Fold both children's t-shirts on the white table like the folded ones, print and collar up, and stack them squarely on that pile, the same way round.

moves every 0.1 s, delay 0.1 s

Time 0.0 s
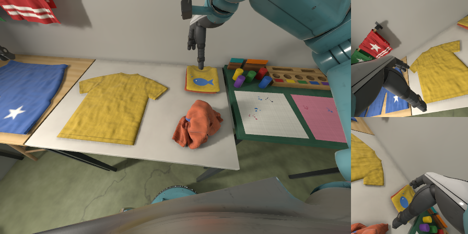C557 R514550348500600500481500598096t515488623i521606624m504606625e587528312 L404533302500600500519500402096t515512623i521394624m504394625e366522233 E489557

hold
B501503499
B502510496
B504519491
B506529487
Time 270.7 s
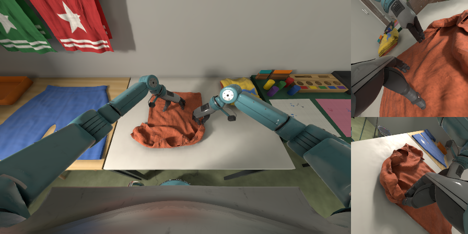C557 R530633330509600499400509503000t515537626i521551626m505552626e597578280 L494635354500600500402500482095t515508624i521398625m504398625e432579293 E500557

R505480496501506504500e517492492
R507477495501509506500
R508479495501510507500
R509486493501512506500
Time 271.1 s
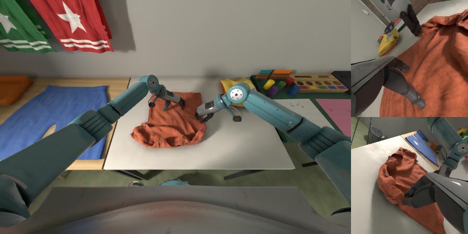C557 R532625328503600500401503513000t515537626i521551626m505552626e602576277 L494635354501600500402501482095t515508624i521398625m504398626e432579293 E500557

R509492492502513506500
R510495490502515506500
R511495490502515506500
R511496489502516506500 Lm500500499
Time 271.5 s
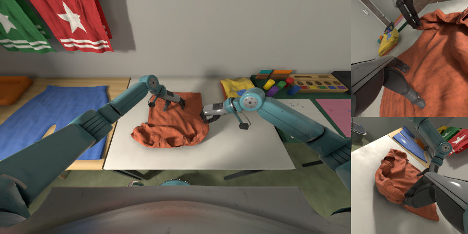C557 R536621325494600504406493533000t515537626i521551626m505552626e611574268 L494635354501600500402501482095t515508624i521398625m504398626e432579293 E500557

R511497488503516506500
R511497488503517506500
R511498488503517506500
R511500488504517506500 L499502500i501500500
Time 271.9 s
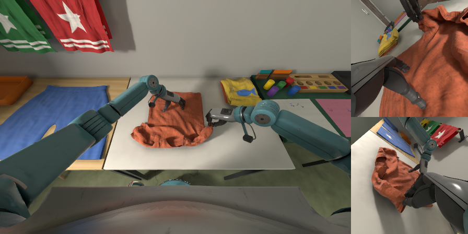C557 R540619320487599510418484554000t514537626i521550626m505552626e619571257 L494635354500600500402500482095t515508624i521398625m504398625e432579293 E500557

R511502489505516506500
R509503490505515506500 Li501501500m500500501
R509505491505515505500
R508507492505515504500 Lt500501499i500501501
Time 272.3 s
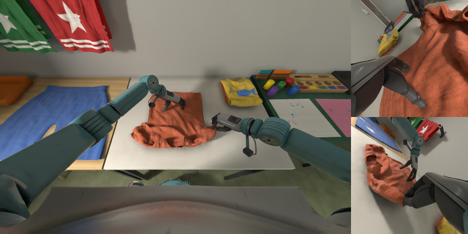C557 R544620316482596521434473570000t514537625i521550626m505552626e623570244 L494635354500600500402500482095t515508624i521398625m504398625e432579293 E500557

R508508492505514504500 Lt499504499
R508509493505513503500 Lt499503499
R507509494505511503500 Lt500500501
R506508495504510503500 Lt500498501
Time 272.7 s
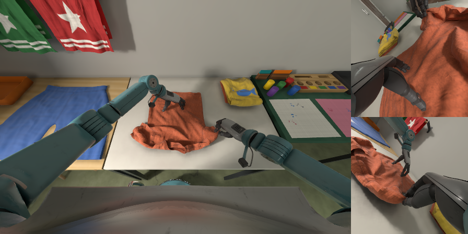C557 R548623313482593531451464579000t514537625i521550626m505552627e620576229 L494635354501600500402501482096t515511623i521399626m504398625e432579293 E500557

R505508496503509502500
R503505498502506501500 Li499500500m500501501
R502502499501502500500 Lt500499501
L500502500
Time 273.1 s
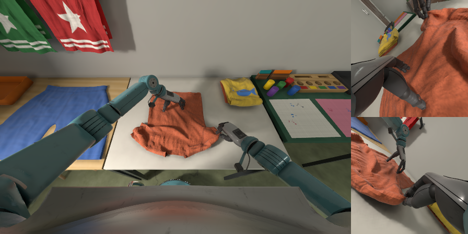C557 R550625312482591537461459583000t514537625i521550626m505552627e613582219 L494635354501600500402501482096t515509624i521398626m504398625e432579293 E500557

Lm500501500
Lt501496501
R499500501 Lt500492502i500502501m500502500
R498500501 L498502499t500489503i500505502m500503501 B500500499
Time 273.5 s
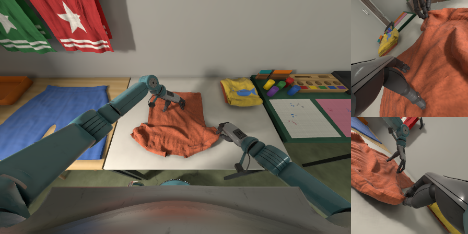C557 R550626311483591537461459582000t514537625i521550626m505552627e613582218 L494635354501600500402501482094t515507624i521399626m504398625e432579293 E500557

R497500501500499500500 L496502499m500503500 B500500497
R496500502 L494502499500499501500t500494501i500503501 B500500495
R495500503500499500500 L492503500500498500500 B500500493
R494500504500498500500 L490503499500498500500t501499500 B500499491
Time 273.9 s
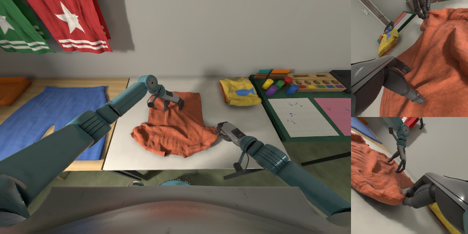C557 R548626312482591537460459582000t514537625i521550626m505552627e613583220 L492634354500600500402500481082t515499626i521403627m504401625e431579293 E500557

R492500504500497500500 L487503499500498500500t500501500i500499500 B501499489
R491500505500497500500 L486503499500497500500t500502499i500498499 B501499488
R489501505500497500500 L484502499499497500500t500503499i500497499m500499500 B500499486
R487500505500497500500 L481502498499497500500t500503499 B500499484
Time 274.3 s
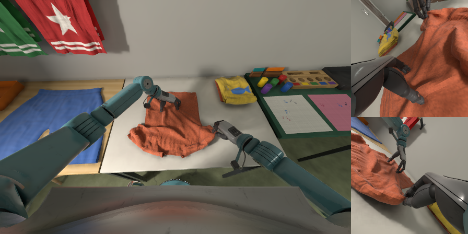C557 R544626314481591536456459580000t514537625i521550626m505552627e613584223 L487635354500600500403500477084t515500626i521403627m504401625e426580291 E500557

R486500505500497500500 L480503497500496500500t500503499 B500499483
R486500506500496500500 L479502497500496500500 B500498481
R485500506500496500500 L478502497500496501500t500502500i501496499 B500498480
R484500506500496501500 L477502496500495501500 B501498479
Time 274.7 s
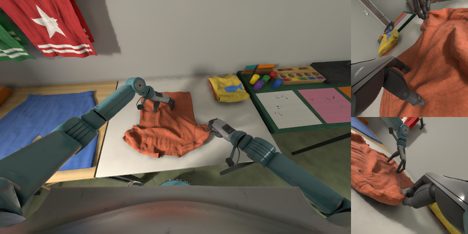C557 R538626316479591535452459578000t514537625i521550626m505552627e611587229 L479635353500600500404500472087t515503625i520403627m504400625e419582288 E500557

R482500506500495500500 L476502495500495500500t500501500 B501498479
R482500506500495500500 L475502495499495500500 B500498478
R482500505500495500500 L475502495499495500500 B500498477
R481500505500495500500 L475502494500495500500 B500498476
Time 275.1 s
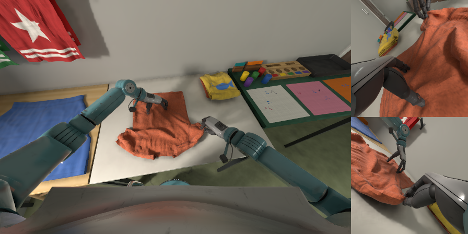C557 R531626318477591534447459574000t514537625i521550626m505552627e608589235 L469635351500600500406500465090t515505625i521400626m504399625e411583283 E500557

R481500505500495500500 L475502493500495500500 B500498476
R481500505500495500500 L475502493499495500500 B500499477
R481500504500495500500 L475502492499495500500 B501499477
R481500504500496500500 L475502492500495501500 B501498477
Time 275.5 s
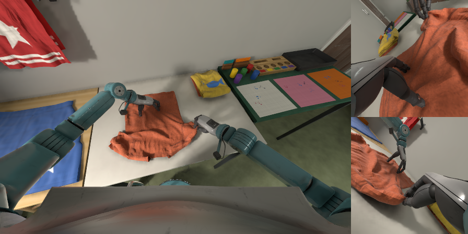C557 R522626320474591532441459570000t514537625i521550626m505552627e604592242 L458635348501600500409501459091t515505625i521399626m504399625e403583278 E500557

R482500503499496501500 L476502492500496501500 B500498478
R483499503499495501500 L477502492500496500500 B500498478
R482499503500495500500 L478502491499496500500 B500498479
R483500503500496500500 L479502492499496500500 B501498480
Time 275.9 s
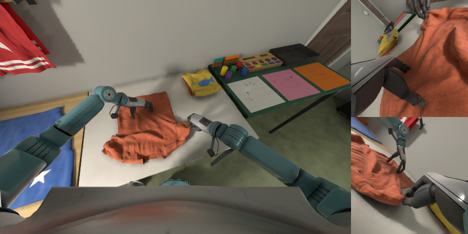C557 R514625322472591529437459566000t514537625i521550626m505552627e601594248 L449635345500600501412501453091t515505625i521399626m504399625e396583272 E500557

R485500502500497500500 L481502492499496500500 B501499482
R486501501500497500500 L482502492500496500500 B500499483
R487500501500497500500 L484502492500496501500 B500499484
R488500500500497500500 L485502493500497501500 B500498485
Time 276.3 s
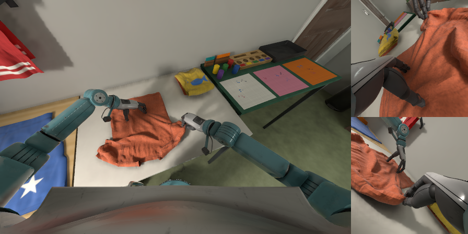C557 R508626322470591528434459563000t514537625i521550626m505552627e597595252 L441635342500600501415501448091t515505625i521399626m504399625e390582267 E500557

R490500501500497500500 L487502494499498500500 B500499487
R491500501500497500500 L489502494499498500500 B500499489
R492500501 L491502495500498500500 B500499491
R494500501500499500500 L493502496 B500499493
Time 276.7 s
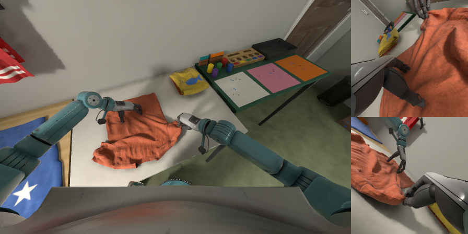C557 R503626322469591527431459560000t514537625i521550626m505552627e595596255 L436635340500600500417500445091t515505625i521399626m504399625e387580263 E500557

R496500500500499500500 L495502497499499500500 B500500495
L497502498
R499500500
hold
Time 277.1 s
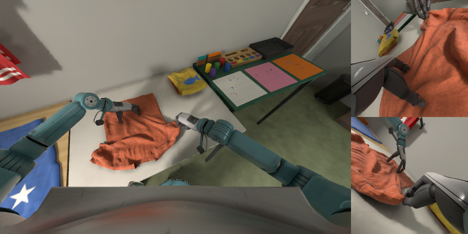C557 R502626322469591526430459559000t514537625i521550626m505552627e594596255 L434635339501600500417501444091t515505625i521399626m504399625e386580262 E500557

hold
L502489504501501502500t500498500i500502500m500502500
L505478511502502502500t500487502i499509502m500506501
L510476520503503502500t501474501i499516502m500509500
L514483526502504502500t501465499i499519501m500512500
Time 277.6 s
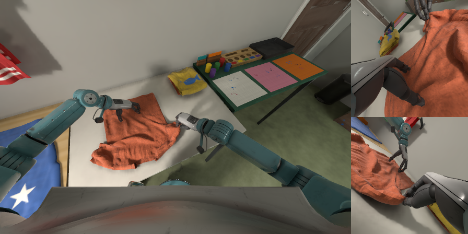C557 R502625322469591526431459559000t514537625i521550626m505552627e594596255 L435630341499600502417500445084t515502625i521404627m504401625e386579264 E500557

L518488534502504502500t500509498i501487497m500501500
L513494525t500515498i501485496m500502500
Lt500514499i501488496m500506500
L500500500t500497499i500502498m500512500
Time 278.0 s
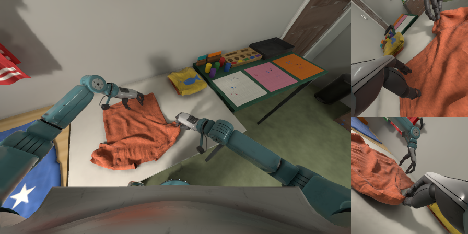C557 R502626322469591526431459559000t514537625i521550626m505552627e593596255 L441625353496600504414499449069t515491626i521407628m504408626e393578275 E500557

Lt500491499i500508499m500512500
Lt500490500i500511500m500512500
Lt500490500i500511500m500505500
Lt500492500i500511500m500505500
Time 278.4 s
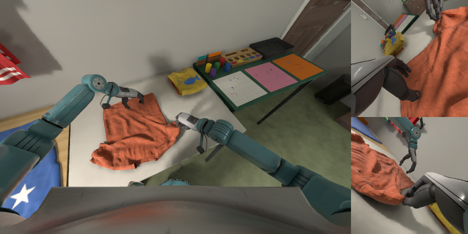C557 R502626322469591526431459559000t514537625i521550626m505552627e594596255 L441625353496600505414499449054t515487624i521413626m504422626e393578275 E500557

Lt500498500i500510500m500503500
Lt500497500i500505500
Lt500498499i500503499
L501500501t501484497i500509498m500506498
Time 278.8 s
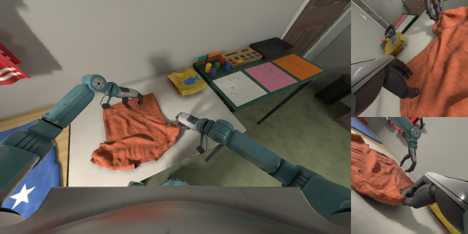C557 R502626322469591526431459559000t514537625i521550626m505552627e594596255 L441625353496600505414499449039t516481625i521426626m505427626e393578275 E500557

L506499511500501500500t500498500i500502500m500501500
L513499522501502500500t499502501m500499500
L519498531502502501500t499507501
L522499536502502501500
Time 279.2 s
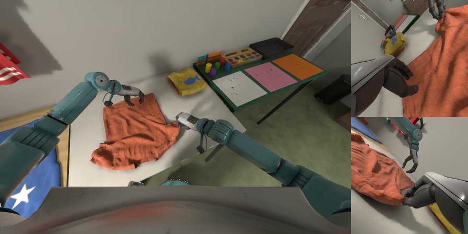C557 R502626322469591527430459559000t514537625i521550626m505552627e594596255 L444625358497600505413500450031t516475624i521429625m505429625e398577279 E500557

L522502538502503501500
L520506536502503501500
L517511531502503501500
L513515526502503501500
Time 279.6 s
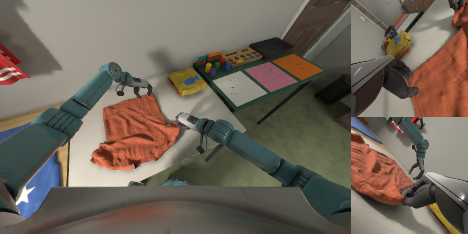C557 R502626322469591527431459559000t514537625i521550626m505552627e594596255 L452626373496600507411500454036t515478624i521428625m504427625e414573293 E500557

L508512515
hold
hold
hold
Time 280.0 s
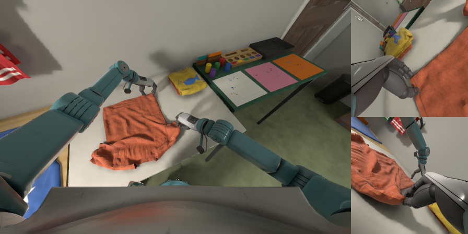C557 R502626322469591526431459559000t514537625i521550626m505552627e593596255 L456630380495600509410500456036t515478624i521428625m504427625e426567299 E500557

hold
hold
L500505500
L500509499
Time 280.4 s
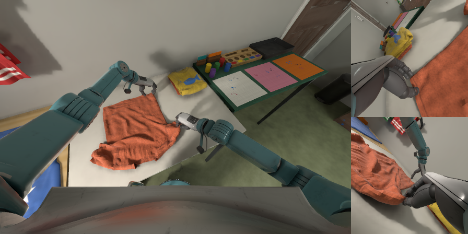C557 R502626322469591526431459559000t514537625i521550626m505552627e594596255 L456630380495599509410500456036t515478624i521428625m504427625e426567299 E500557

L500509499
L500508500
L500505500
hold
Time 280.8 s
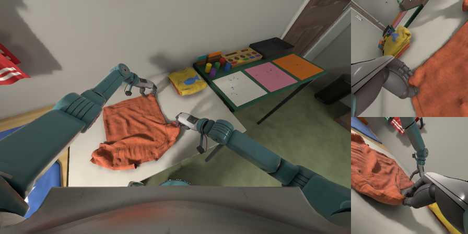C557 R502626322469591526431459559000t514537625i521550626m505552627e594596255 L456634380495599509410500456036t515478624i521428625m504427625e428567300 E500557

hold
L500500500
hold
L500501500
L500502500
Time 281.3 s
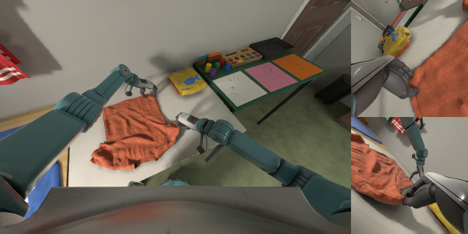C557 R502626322469591526431459559000t514537625i521550626m505552627e594596255 L456634380495599509410500456036t515478624i521428625m504427625e428567300 E500557

L500502501
L500503501
hold
L500503499500500500500
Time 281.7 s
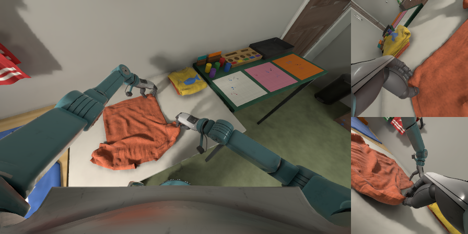C557 R502626322469591527431459559000t514537625i521550626m505552627e594596255 L456635380495599509410500456035t515478624i521429625m504427625e430566301 E500557

Li500499500
hold
Li500498500
hold
Lt500498500i500501500m500503500
L498503499t500495500i500503500m500505500
hold
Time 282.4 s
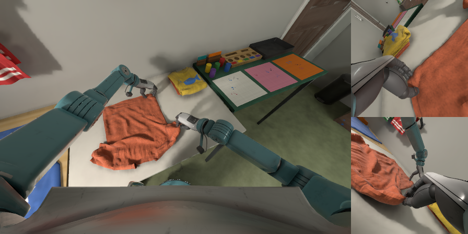C557 R502626322469591527431459559000t514537625i521550626m505552627e594596255 L456635380496599509410500456035t515478624i521428625m505428625e429567300 E500557

L497503498t500496500i500504500m500505500
L496503497t500496500m500505500
Li500503500m500505500
L496504498t500497500i500503500m500505500
